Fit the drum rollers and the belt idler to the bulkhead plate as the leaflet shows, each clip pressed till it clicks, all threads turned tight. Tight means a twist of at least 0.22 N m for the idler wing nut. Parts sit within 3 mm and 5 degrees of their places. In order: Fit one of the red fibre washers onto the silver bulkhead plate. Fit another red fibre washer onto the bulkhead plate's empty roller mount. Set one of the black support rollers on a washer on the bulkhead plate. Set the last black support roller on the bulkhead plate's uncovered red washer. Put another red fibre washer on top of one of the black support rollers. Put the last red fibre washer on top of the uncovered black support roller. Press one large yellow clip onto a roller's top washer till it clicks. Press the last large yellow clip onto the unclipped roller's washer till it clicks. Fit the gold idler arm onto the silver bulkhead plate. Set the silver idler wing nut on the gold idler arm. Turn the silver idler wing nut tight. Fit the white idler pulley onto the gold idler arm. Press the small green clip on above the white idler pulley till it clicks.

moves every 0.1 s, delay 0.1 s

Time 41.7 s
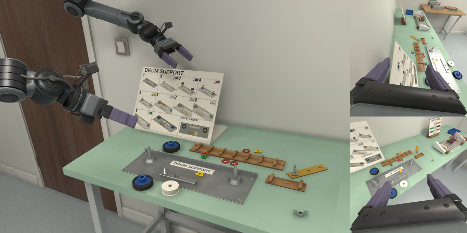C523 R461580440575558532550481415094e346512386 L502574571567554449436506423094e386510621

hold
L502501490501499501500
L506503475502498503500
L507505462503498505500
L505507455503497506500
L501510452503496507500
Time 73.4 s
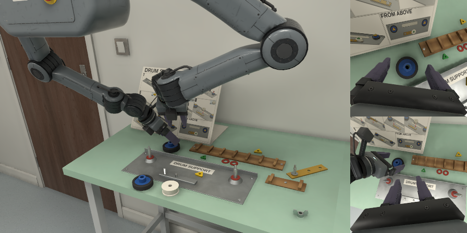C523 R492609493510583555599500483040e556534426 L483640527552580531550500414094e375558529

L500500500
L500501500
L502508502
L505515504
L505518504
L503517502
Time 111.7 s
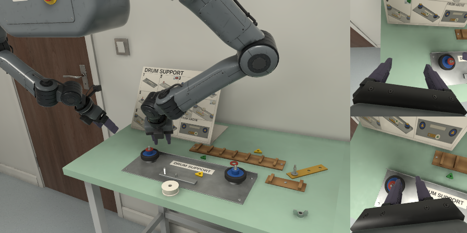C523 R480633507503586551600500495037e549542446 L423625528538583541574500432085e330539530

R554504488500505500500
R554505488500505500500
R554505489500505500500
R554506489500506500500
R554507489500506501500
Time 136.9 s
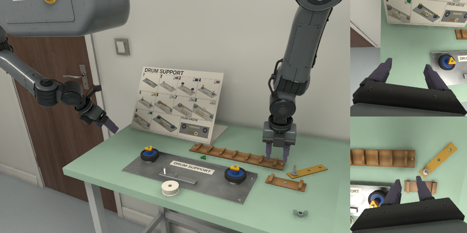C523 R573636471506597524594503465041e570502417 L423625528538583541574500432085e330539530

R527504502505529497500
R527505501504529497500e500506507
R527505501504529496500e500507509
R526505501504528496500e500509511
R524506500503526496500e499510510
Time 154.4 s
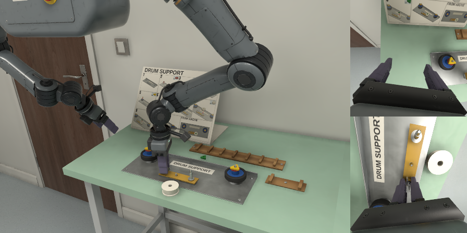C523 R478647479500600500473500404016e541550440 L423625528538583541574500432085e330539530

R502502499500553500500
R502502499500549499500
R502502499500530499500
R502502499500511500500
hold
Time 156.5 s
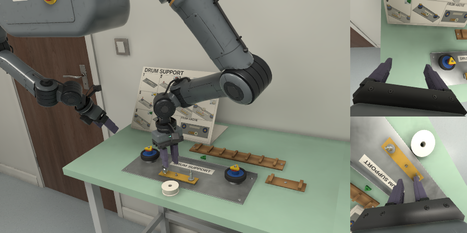C523 R483642481501600500414501449028e536553426 L423625528538583541574500432085e330539530

hold
hold
hold
hold
hold
hold
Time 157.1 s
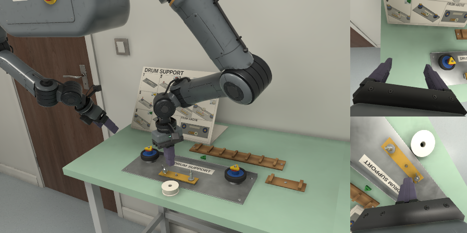C523 R483642481501600500414501449000e536553426 L423625528538583541574500432085e330539530

hold
R500503500
R500508500
R501508494
R503504485
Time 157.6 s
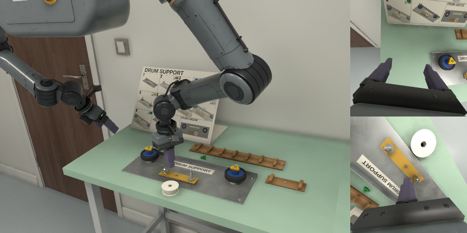C523 R483644481501600500414501449000e536553427 L423625528538583541574500432085e330539530

R500501479
R492500480
R484500487
R478500495
R476500505500500501500
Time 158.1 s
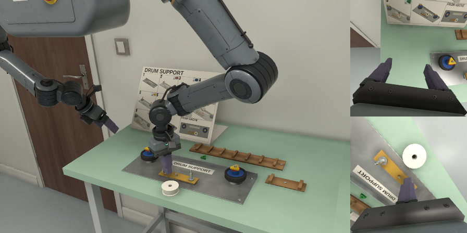C523 R480645473501600500414501450000e538551422 L423625528538583541574500432085e330539530

R480500516
R488500523e485511516
R496500526
R508500523
R517500515
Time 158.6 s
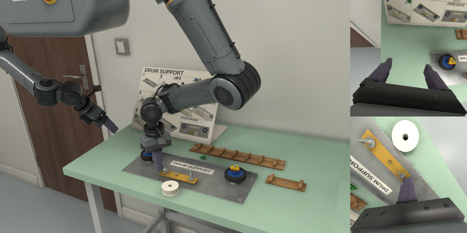C523 R473645482500600500414500450000e530557428 L423625528538583541574500432085e330539530

R523500508
R526500498
R521500485
R512500477
R503500475
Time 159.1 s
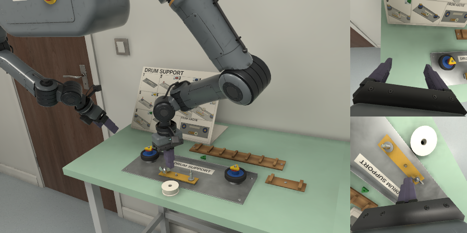C523 R484645481500600500413500450000e535554426 L423625528538583541574500432085e330539530

R493500478
R484501485
R478501492
R476500502
R479500514
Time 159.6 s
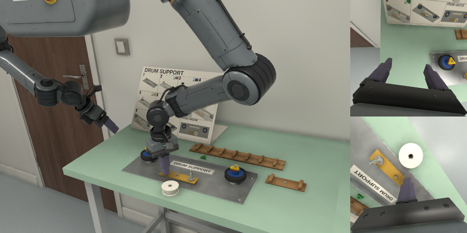C523 R478645473501600500414501450000e536552421 L423625528538583541574500432085e330539530

R486500522
R493500526
R505500524
R516500517
R522499509e511495504
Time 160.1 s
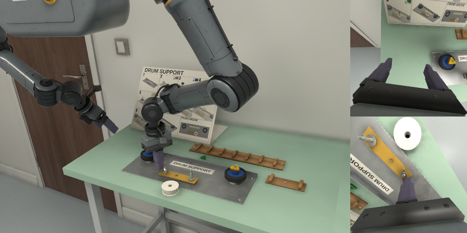C523 R474645482500600500414500450000e529558427 L423625528538583541574500432085e330539530

R526499500
R522500487
R514501478
R505501475
R495500477
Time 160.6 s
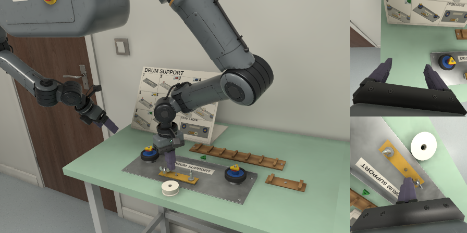C523 R484645478501600500413501450000e536553424 L423625528538583541574500432085e330539530

R486500483
R480501491
R476501501
R477500512
R484499520
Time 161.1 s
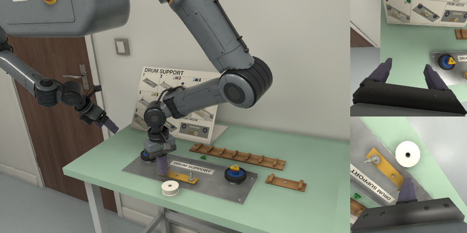C523 R477646473501600500414501450000e535554421 L423625528538583541574500432085e330539530

R492500525
R504500524
R514500518
R520500510
R526500505
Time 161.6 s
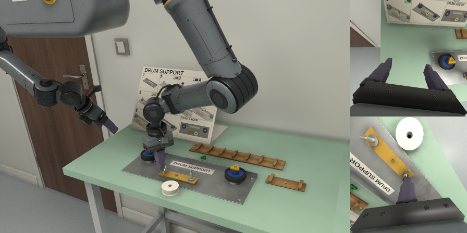C523 R476646483500600499414499450000e528558426 L423625527538583541574500432085e330539530

R524500491
R516500479
R508500475
R498500476e511490490
R487500482
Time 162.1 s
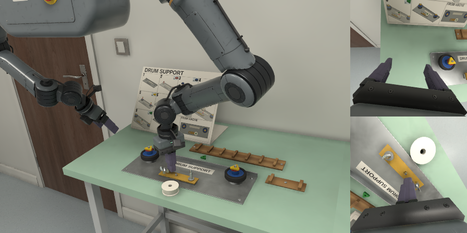C523 R484646478500600500413501450000e535553421 L423625528538583541574500432085e330539530

R480501490
R476501497
R476500508
R483500519
R492500525
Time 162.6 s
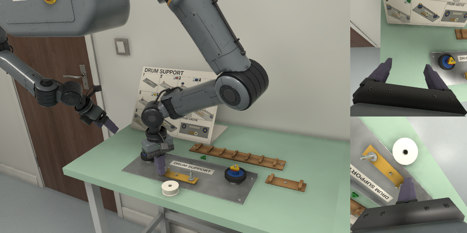C523 R475646475501600500414501450000e532555421 L423625527538583541574500432085e330539530

R498496521
R501491510
R504490500500500500540
R508494495
R511499493
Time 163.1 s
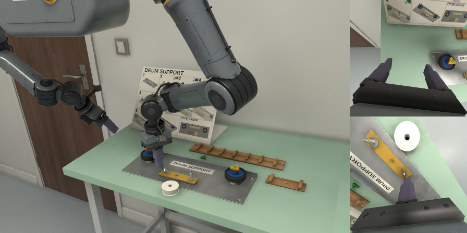C523 R474643481500600500413500450000e527558423 L423625528538583541574500432085e330539530

R512500494
R510500495
hold
hold
hold
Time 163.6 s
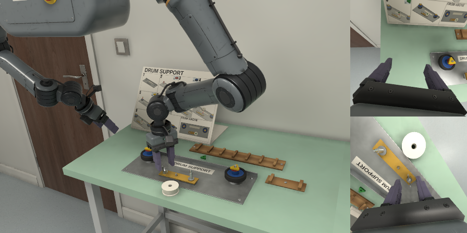C523 R479643479500600500414500450040e531556420 L423625528538583541574500432085e330539530

hold
hold
R500506500
R500511500
R500513499
R500511500
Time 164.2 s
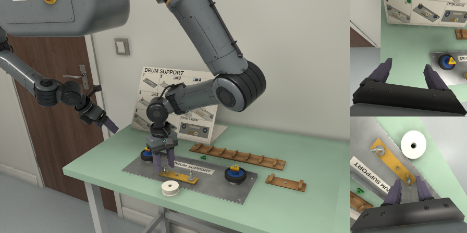C523 R479645479500600500414500450040e531555421 L423625528538583541574500432085e330539530

R500506500
hold
hold
R500500500500500500469
hold
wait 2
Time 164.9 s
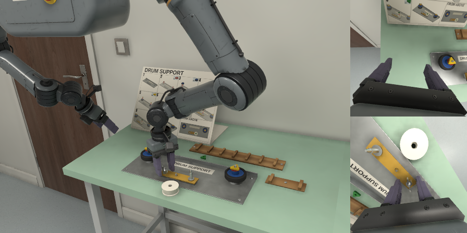C523 R479648479500600500414500450040e532555422 L423625528538583541574500432085e330539530

hold
hold
R501500500
hold
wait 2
R501500500500522500500
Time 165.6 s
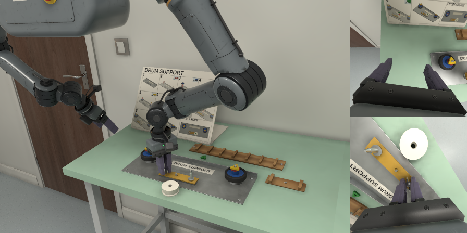C523 R478648478500600500414500450016e532555422 L423625528538583541574500432085e330539530

R501500500500543500500
R501500500500551500500
R501500500500551500500e478504477
R501500500500551500500
R502500500500552500500
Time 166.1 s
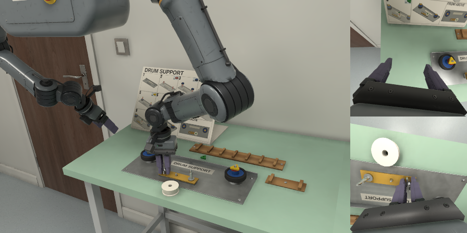C523 R478648479500600500404500528016e523558412 L423625528538583541574500432085e330539530

R502500500500552499500
R502501499500548499500
R502501499500530500500
R502501499500512500500
hold
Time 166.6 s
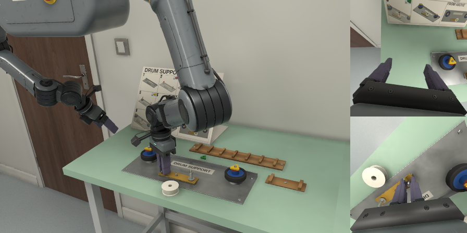C523 R478648479500600500448500585015e510558402 L423625528538583541574500432085e330539530

hold
R502501499500502499521
hold
hold
hold
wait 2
